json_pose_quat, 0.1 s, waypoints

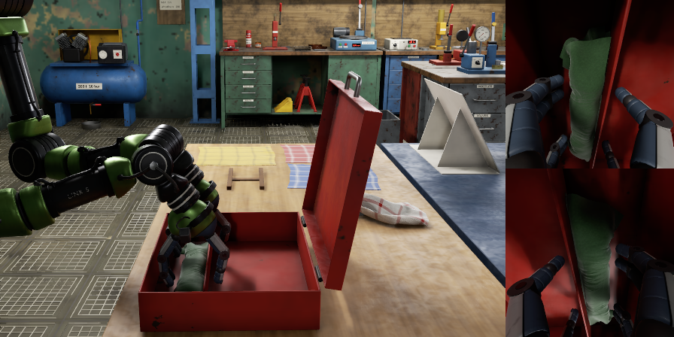R 538 -86 39, 0 0 -100, -100 -3 0, 75, tips 0 -47 146, 12 46 147, -12 45 147. L 533 49 39, 0 0 -100, 100 3 0, 75, tips 0 47 145, 12 -45 147, -12 -46 146. Base. Camera 671 -1135 545, -2 96 -27, 100 2 0
{"right": {"position": [0.538, -0.086, 0.039], "rotation": [0.001, -0.719, 0.695, 0.000], "gripper": 0.075, "thumb": [0.000, -0.047, 0.146], "index": [0.012, 0.046, 0.147], "middle": [-0.012, 0.045, 0.147]}, "left": {"position": [0.533, 0.049, 0.039], "rotation": [0.001, 0.697, 0.717, -0.001], "gripper": 0.075, "thumb": [0.000, 0.047, 0.145], "index": [0.012, -0.045, 0.147], "middle": [-0.012, -0.046, 0.146]}, "base": [0.000, 0.000, 0.000]}

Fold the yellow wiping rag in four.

{"right": {"position": [0.538, -0.087, 0.068], "rotation": [0.000, -0.715, 0.699, -0.001], "middle": [-0.012, 0.046, 0.147]}, "left": {"position": [0.533, 0.048, 0.067], "index": [0.012, -0.047, 0.147]}, "base": [0.000, 0.001, 0.000]}
